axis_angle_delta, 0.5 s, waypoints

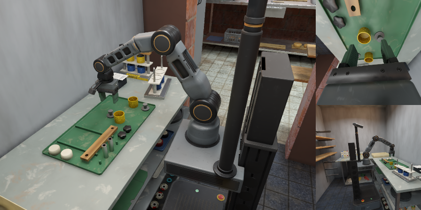R 541 -21 961, 0 -1 -100, 100 1 0, 60. Base. Camera -45 834 1575, 30 -78 -55, -94 -34 -2

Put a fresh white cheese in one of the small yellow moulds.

position: 4.7 18.5 -5.2; rotation: 0.05 -0.09 -1.00 2.9
base: 0.0 0.0 0.0
